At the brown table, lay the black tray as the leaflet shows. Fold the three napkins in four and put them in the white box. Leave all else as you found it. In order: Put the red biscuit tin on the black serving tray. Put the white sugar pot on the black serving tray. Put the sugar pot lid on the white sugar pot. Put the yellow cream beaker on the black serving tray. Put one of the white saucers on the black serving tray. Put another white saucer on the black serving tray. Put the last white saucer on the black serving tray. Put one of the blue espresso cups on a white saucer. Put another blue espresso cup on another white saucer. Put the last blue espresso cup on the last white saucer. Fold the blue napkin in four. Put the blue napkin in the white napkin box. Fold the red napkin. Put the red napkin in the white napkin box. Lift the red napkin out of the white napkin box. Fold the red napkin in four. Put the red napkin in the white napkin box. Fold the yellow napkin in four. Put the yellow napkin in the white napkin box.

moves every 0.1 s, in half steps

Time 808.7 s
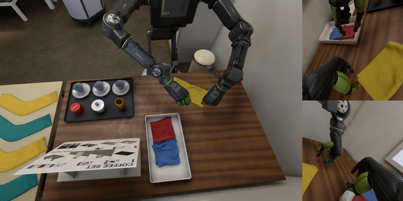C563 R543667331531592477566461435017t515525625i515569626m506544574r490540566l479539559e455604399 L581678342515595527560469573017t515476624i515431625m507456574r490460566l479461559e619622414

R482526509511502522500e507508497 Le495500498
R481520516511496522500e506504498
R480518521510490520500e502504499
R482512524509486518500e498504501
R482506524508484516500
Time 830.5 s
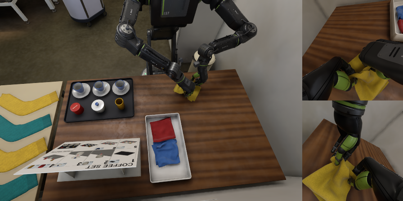C563 R557691363507600503594495465000t515537625i520552626m504551626r487547622l472549610e467614397 L568686376457590506433464565000t516462624i520447625m505450624r488453622l472451610e637633430

R499464496502496495500 L497466503502500495500
R497462497504496494500 L497462503502500495500
R497460499504496494500e488494503 L497460503502502493500
R499458498502496495500e492492501 L497458503502502493500
R499456496502496493500e490494502 L495458504502502493500
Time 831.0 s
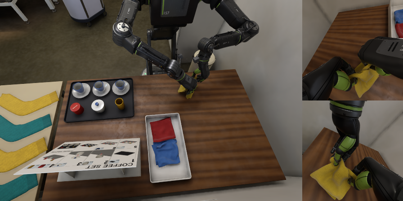C563 R558681362511599506595491469000t515537625i520552626m504551626r487547622l472549610e464613397 L568676376462592507432467565000t516462624i520447625m505450625r488453622l472451610e636628426

R497456497502496495500 L496460506502502493500
R499458496502496495500m500491496 L497460503
R499464496502496495500 L498466505500500496500
R499468496502498495500 L499470503500500496500
R497474497501498497500t503527489 L497476503502500495500
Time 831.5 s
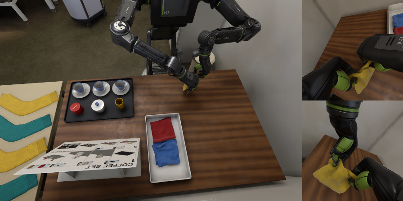C563 R558671362516598509595487472000t515537625i520552626m503550626r487547622l472549610e462612398 L567667376467594508431470565000t516462624i520447625m505450625r488453622l472451610e634624423

R497482497 L499482503
R497488499499500498500 L500490504
R497492499 L500496504
R497496499500500500500
hold
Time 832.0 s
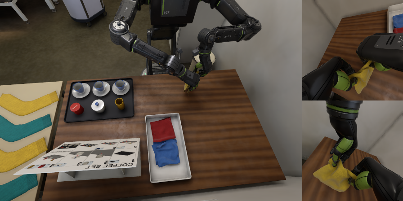C563 R558669362517598510595486473000t515537625i520552626m503550626r487547622l472549610e462611398 L567665377468594508430471565000t516462624i520447625m505450625r488453622l472451610e633622422

hold
hold
hold
hold
hold
hold
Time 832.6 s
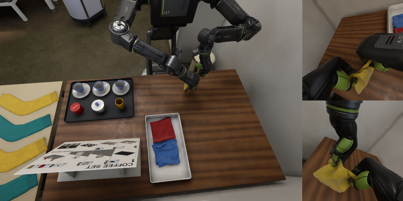C563 R558669362517598510595486473000t515537625i520552626m503550626r487547622l472549610e462611398 L567665376468594508430470565000t516462624i520447625m505450625r488453622l472451610e633622422

hold
hold
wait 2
R496496500500502500500 L500498504500502500500
R494496500500504500500 L497498503500504500500
R490496502500508500500 L495498504500508500500
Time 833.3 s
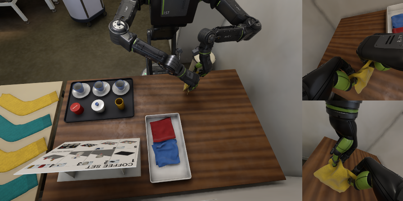C563 R557669362517598510595486471000t515537625i520552626m503550626r487547622l472549610e461611398 L567665377468594509431471567000t516462624i520447625m505450625r488453622l472451610e633622422

R489496504497510499500 L493500505500510500500
R485496506498512501500 L491500504502512499500
R481496507500516500500 L489500504502516499500
R478496509500520500500e483466505 L486498503502520499500
R477496511500520500500e483458507 L484498504500520500500
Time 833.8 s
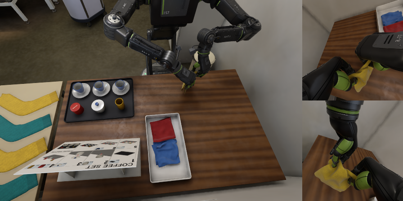C563 R553668364518598507589486457000t514537625i520552626m503550626r487547622l472549610e456605399 L564664377471594515441470575000t516462624i520447625m505450625r488453622l472451610e632622422

R477494511498522501500 L484500504499520498500e498492494
R475496514500522500500 L484500504501520497500e495490493
R477492511500520500500 L486496503500520500500
R477496513500520500500 L486500503500522500500
R478498515500520500500 L486500503502522499500
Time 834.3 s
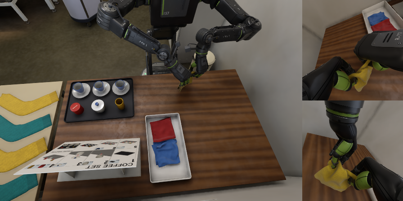C563 R547667367520598503579486441000t514537625i520552626m503550626r487547622l472549610e452594401 L560665378475595520457470585000t516462624i520447625m505450625r488453622l472451610e631621421

R478498515501520502500 L484500504502520499500
R478498515501522502500 L484498502500520500500
R478498515500522500500 L482500503500522500500
R478496515500522500500 L482500503500522500500
R479498517500522500500 L482498503498522501500
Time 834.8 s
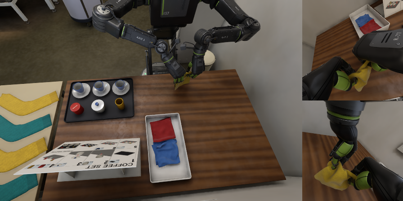C563 R541667370519598499565486425000t514537625i520552626m503550626r487547622l472549610e445598404 L555665378480595525475470592000t516462624i520447625m505450625r488453622l472451610e629621420

R479498517500522500500 L483498505498522501500
R479500517500522500500 L483498505500522500500
R479498517500522500500 L482500503500522500500
R478500520500522500500 L480500504500522500500
R477500518500522500500 L480498504500522500500
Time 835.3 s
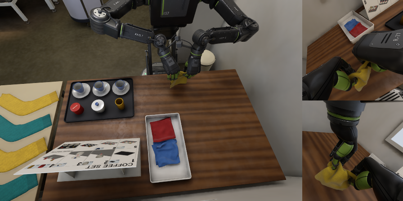C563 R535667374519598494548486413000t514537625i520552626m503550626r487547622l472549610e440603406 L550665379487595529495470595000t516462624i520447625m505450625r488453622l472451610e627621418

R479500517500522500500 L482498503500522500500
R481500516500520500500 L484498504499522503500
R482498516500518500500 L484498504499520503500
R485498512501516502500 L488498503500514500500
R489500511501512502500 L490498502500512500500
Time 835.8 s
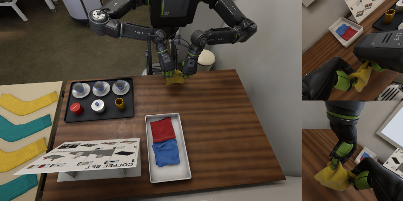C563 R529667377518598491532486406000t514537625i520552626m503550626r487547622l472549610e438605407 L546665379491595531512470595000t517462624i520447625m505450625r488453622l472451610e625621417

R495500509500508500500 L494498502500508500500
R496498506500504500500e500496500 L497498503500504500500
Re500494500
hold
hold
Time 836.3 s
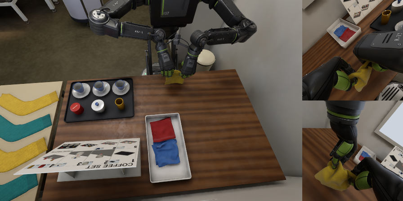C563 R529667378518598491529486405000t514537625i520552626m503550626r487547622l472549610e438605407 L546665379492595531515470594000t517462624i520447625m505450625r488453622l472451610e624621417

hold
hold
hold
L501500502
L503500501
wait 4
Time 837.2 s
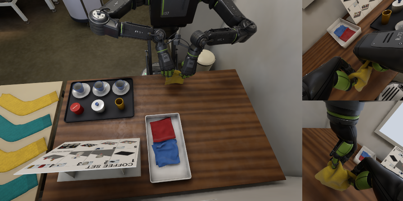C563 R529667378517598491529486405000t514537625i520552626m503550626r487547622l472549610e438605407 L546666379492595531515470594000t517462624i520447625m505450625r488453622l472451610e624621417

B503498500
B512492500
B525484501
B536477501
B543472501
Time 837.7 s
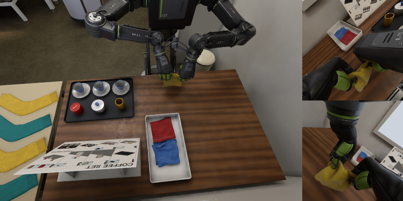C563 R524667369517598491529486405000t514537625i520552626m503550626r487547622l472549610e433605396 L541665370492595530515471595000t517462624i520447625m505450625r488453622l472451610e619622407

B548470500
L499498503500502500500 B549469501
B546470501
B541474501
L503494507 B533479500
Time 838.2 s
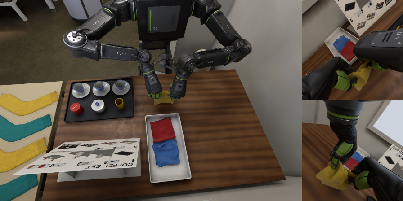C563 R510668340518598491530486405000t514537625i520552626m503550626r487547622l472549610e420605369 L527666342492595531515470594000t517462624i520447625m505450625r488453622l472451610e606622380

B522486500
B510493500
hold
hold
hold
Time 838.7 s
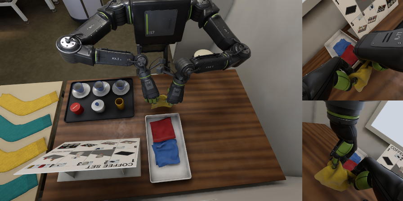C563 R507667335517598491530486406000t514537625i520552626m503550626r487547622l472549610e417604362 L524665337492595531515471594000t517462624i520447625m505450625r488453622l472451610e603621374

R499502496500502500500
hold
hold
hold
R500496504
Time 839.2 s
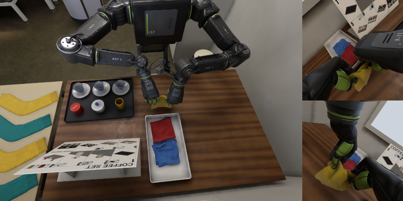C563 R507667335517598491529486405000t514537625i520552626m503550626r487547622l472549610e417605362 L524666336492595531515470594000t517462624i520447625m505450625r488453622l472451610e603621374

hold
R501498502
hold
hold
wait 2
R500498500 L500498500
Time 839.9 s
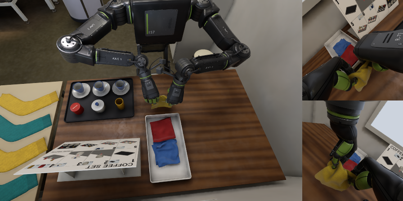C563 R507667335517598491529486405000t514537625i520552626m503550626r487547622l472549610e417605362 L524665336492595531515470594000t517462624i520447625m505450625r488453622l472451610e603621374

R500500496 L500500496
R501502491 L503502490
R503502486 L503504486
R503502481 L503504481
R504504477 L504504477
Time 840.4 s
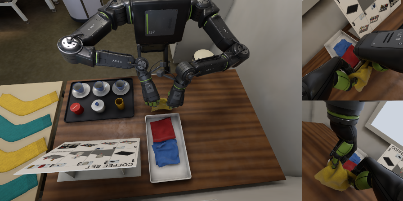C563 R508668330517598491529486405000t514537625i520552626m503550626r487547622l472549610e417605362 L525667331492595531515470594000t517462624i520447625m505450625r488453622l472451610e602622373

R504506473 L504506473
R503506471 L505508470
R505506470 L505508470
R505506468e509496494 L505508470
R503506471 L505508470
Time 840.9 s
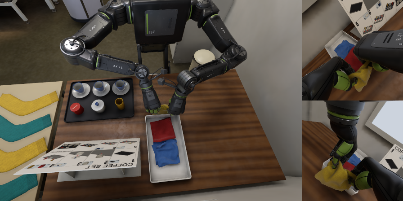C563 R509671322517598491529486405000t514537625i520552626m503550626r487547622l472549610e420606361 L526669323492595531515470594000t517462624i520447625m505450625r488453622l472451610e599623372

R503508471 L503508471
R502512473 L504510473
R503510475 L503512475
R504510477 L504512477
R502512478 L504512477
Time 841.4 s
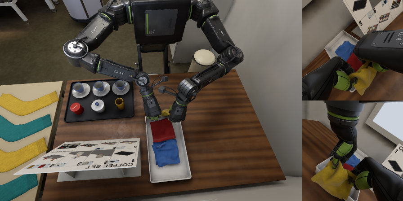C563 R510675314517598491529486405000t514537625i520552626m503550626r487547622l472549610e422608359 L527673315492595531515470594000t517462624i520447625m505450625r488453622l472451610e595624371

R502514478 L502514478
R502514478 L503514480
R502512478 L503514480
R503512480 L503514480
R503512480 L503514480
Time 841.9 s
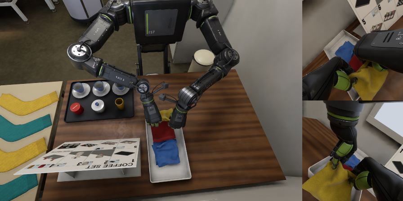C563 R510679308517598491529486405000t514537625i520552626m503550626r487547622l472549610e425611358 L527677309492595531515470594000t517462624i520447625m505450625r488453622l472451610e591625370

R503512480e515506494 L505512479
R503512480e513504495 L503512480
R503512480e517502493 L503512481
R503512481e517504493 L503512481
R503508481502500499500e513508495 L502510482e481498495
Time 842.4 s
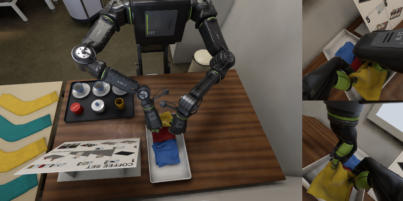C563 R511683301517598491529487405000t514537625i520552626m503550626r487547622l472549610e429612357 L528682302492595531515470594000t517462624i520447625m505450625r488453622l472451610e587627368

R502510482e512510497 L502510484
R502510484e514506497 L502508484500498500500
R501512487503498501500 L502514488502498499500
R502510488 L501512491
R502506488503500501500 L501508491502498499500
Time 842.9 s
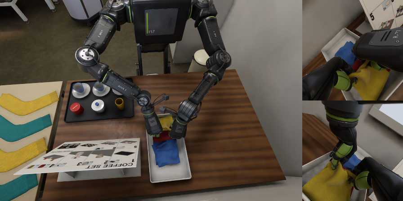C563 R511687297517598494530489405000t514537625i520552626m503550626r487547622l472549610e432613356 L529685298492594532514469594000t517462624i520447625m505450625r488453622l472451610e582626367

R502508493505500502500 L503508492
R502508493505500502500 L502508493
R502506493504500500500 L502508495502500499500
R502506495504500500500 L500506496
R500506496503500503500 L501504497502500499500
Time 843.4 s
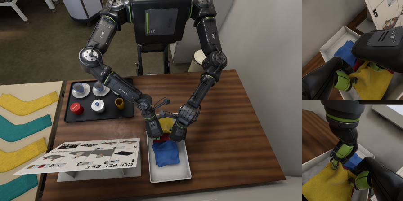C563 R512689294515599499530494405000t514537625i520552626m503550626r487547622l472549610e436613355 L529688295493594534513467593000t517462624i520447625m505450625r488453622l472451610e577627367

R501504497503500501500 L501504497
R502502499503500501500 L502504499
R500500500 L501502502502500499500
R500500500 L501498502
R500498500500500500500
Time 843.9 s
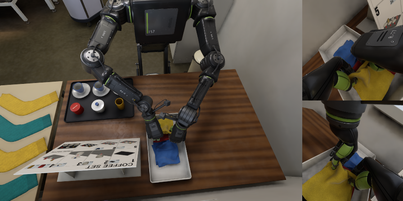C563 R512691293514599501530496405000t514537625i520552626m503550626r487547622l472549610e437613354 L529689295493593536513465593000t517462624i520447625m505450625r488453622l472451610e574627366

R501498502 L501498502
hold
hold
R501498502502500499500
R501500502503500501500 L501498502
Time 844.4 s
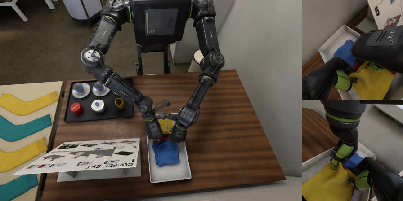C563 R512691293515599502530497405000t514537625i520552626m503550626r487547622l472549610e438613354 L529689294493593536513466593000t517462624i520447625m505450625r488453622l472451610e574627366

R502500499503500503500 L502500499503500501500
R501500497505500502500 L501502497504500500500
R500502496507500502500 L501502497504500499500
R500502496507500502500 L501502497504500499500
R501502497505500502500 L499502498
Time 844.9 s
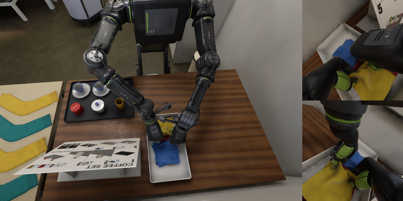C563 R512692292513599507530503405000t514537625i520552626m503550626r487547622l472549610e441613354 L529690293493592539513462592000t517462624i520447625m505450625r488453622l472451610e568626366

R501500497 L500500500
R501498497t503520493i500489496m502495497r500503500l500503500 L502496499t500486495i500508497m500502499r500497500l500498500
R501496497497500499500t502509497i501498498m501501498r500508500l500505500 L504494499496500501500t499496499i501500499m499495500r500492500l500494500
R501496497495500498500t501498499i501507499m501509499r500509500l500510500 L502494499t499503501i501494500m499491501r500489500l500489500
R502494499495500498500t501499499i500505499m500505499r500508500 L502496499494500500500t498505501i500492500m499491501r500490500
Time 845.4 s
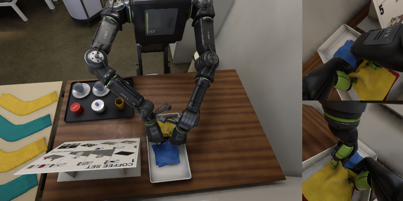C563 R512692291513599506530502405003t515538624i521556625m504556625r488555622l472556609e441614354 L529690292493592537513464592004t516463624i521444625m504443625r488444622l472443609e567626366

R502494499495500498500t500492500i499510499m501510499r500508500l500507500 L502492499492500501500t499508501i500491500m500492500r500491500l500491500
R501492497493500498500i500506500m500506500r500507500l500507500 L503492501494500500500r500494500l500493500
R499490498493500498500t500493500i500507500m500507500r500508500l500507500 L503492501494500500500t500505500i500495500m500495500r500494500l500493500
R499490498493500498500t500494500i500505500m500505500r500507500l501508500 L502490499492500501500t500505499i500496500m500495500r500495500l500494500
R499490498493500498500t500495500i500505500m500505500r500506500l500507500 L502490499492500501500t500505500i500496500m500495500r500495500l500495500
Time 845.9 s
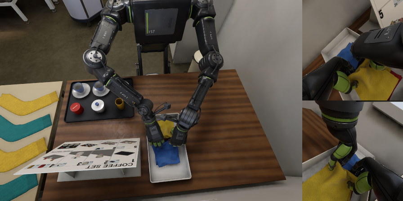C563 R512690289515599500531495405023t515528624i521566625m504566625r487566622l473568610e440614354 L529688290492595530513471595023t515472624i521434625m504434625r488434622l472432609e572627366

R500492500495500498500t500495500i500505500m500505500r500505500l500507500 L502490499492500501500t500505500i500496500m500496500r500495500l500495500
R499490498495500498500t500495500i500504500m500504500r500504500 L502490499493500503500t500505500i500496500m500496500r500495500l500495500
R501490497493500498500t500495500i500504500m500504500r500504500l500504500 L502490499493500503500t500505500i500496500m500496500r500496500l500496500
R501488497 L502488499494500500500t500503500
R499488498497500499500 L502488499
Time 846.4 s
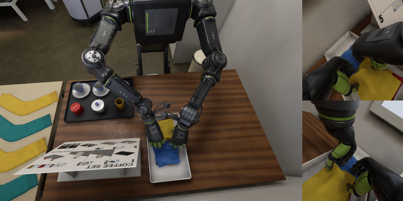C563 R512688288516599495531490405036t515522624i521572625m504572625r487572622l472574610e438614354 L530686289491597524514477596035t515478624i521428625m504428625r487428622l472426610e577627367

R499484496 L503486497498500501500
R501484497e506490498 L503484497
R501480497e506486498 L503478497
R500476500e502484499 L502474499
R501470502 L503468503502500499500
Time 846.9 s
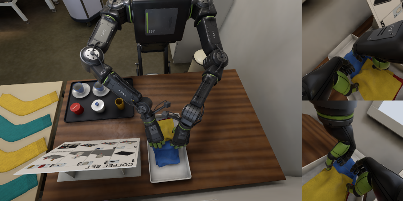C563 R512683286516598495530490405036t515521624i521572625m504572625r487573622l472575610e438611354 L530681288491597524514477596035t515478624i521428625m504428625r487428622l472426610e577624366

R501464504 L504464505
R498464507 L505464507502500499500
R498460507 L507462506502500499500
R500462506 L507462506504500500500
R500466506 L505466507
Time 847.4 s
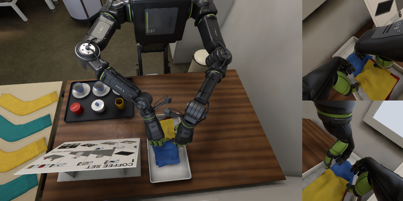C563 R512673287516598495530490405036t515521624i521572625m504572625r487573622l472575610e436605355 L532672289491596527514475596035t515478624i521428625m504428625r487428622l472426610e578620365

R501474504 L501472504
R501482504 L501482504
hold
L501496504
hold
hold
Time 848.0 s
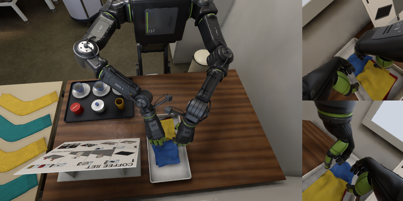C563 R512670288516598495530490405036t515521624i521572625m504572625r487573622l472575610e435603355 L532669289491596527514474596035t515478624i521428625m504428625r487428622l472426610e579618365

R500494504 L502496506
R497492510 L504492509
R497486514e498486501 L507488512497500499500
R497482519499500503500e496486501 L509484518
R495478526e489486504 L510480524497500499500
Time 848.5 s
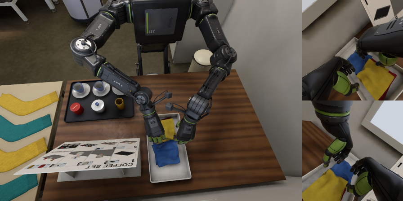C563 R511668290516599494530490405036t515521624i521572625m504572625r487573622l472575610e434601355 L533667291492596526514475596035t515478624i521428625m504428625r487428622l472426610e583618366

R494474528501500502500 L513474527495500498500e538488509
R491470532501500504500 L515472533493502498500
R491466536t500499500i500501500m500501500r500501500l500501500 L516470535494502500500t500502500i500498500m500499500r500498500l501498500
R491466538501500502500 L518472536496500500500
R490470540501500504500t500497500i500503500m500503500r500503500l500504500 L519472538495500498500t500503500i500497500m500497500r500497500l500496500
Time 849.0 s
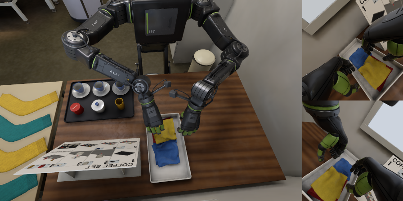C563 R508659300513599495530491405038t515520624i521573625m504573625r487574622l472575610e428596358 L538659300493598520514481597038t515480624i521426625m504427625r487426622l473424610e596616370

R490472540r500503500 L522474541495502498500m500497500
R491474542501500504500t500494500i500505500m500505500r500506500l500505500 L525476542495502498500t500505500i500495500m500494500r500495500l500495500
R488478541501500504500e487480510 L528480543496500500500
R489482543501500504500t501495500i500505500m500505500r500505500l500505500e487476511 L529482547496500500500t501505500i500495500m500495500r500495500l500496500
R489482543501500504500t501495500i500505500m500505500r500504500l500505500e489480511 L532484548495502498500t501505500i500495500m500496500r500495500l500496500
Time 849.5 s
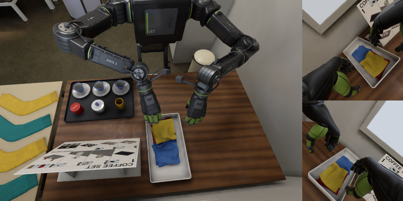C563 R506654309511599495530492405050t515514624i521579625m504579625r487580622l472582610e423590361 L544654310495599515514486598049t515485624i521421625m504420625r487420622l472418610e609615377

R490482545504500505500t500495500i500505500m500505500r500505500l500505500e487488510 L531482546t500505500i500495500m500496500r500495500l500495500
R490482545t500494500i500506500m500505500r500505500l501504500e487488510 L531480546497500499500t500506500i500495500m500495500r500494500l501497500
R487484544501500504500m500504500r500505500l501503500 L531484546495500498500t500505500i500496500m500495500l500497500
R487484544502500506500t500494500i500506500m500506500r500506500l500505499 L532486548495502498500t500506500i500494500m500494500r500494500l500494499
R490482545 L532484548497502499500
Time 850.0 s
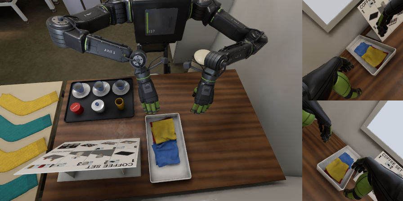C563 R502649323507600497530495405068t515505624i521588625m504588625r487589622l472590609e418586365 L554650324497600509515491598067t515494624i521412625m504412625r487411622l472410609e621613386

R490482545501500504500t500493500i500506500m500507500r500506500l500506498 L531482546497500499500t500507500i500493500m500494500r500494500l500494498
R489484543501500504500 L531484546495500498500
R489482543501500504500t500493500i500507500m500507500r500507500l500505498 L532484548495502498500t500507500i500494500m500493500r500493500l500493497
R488482546501500504500 L532484548496502500500t500505500i500495500l500495498
R488484546502500506500t500494500i500507500m500506500r500507500l500506497e490480513 L531482546496500500500t500507500i500494500m500493500r500493500l500494497
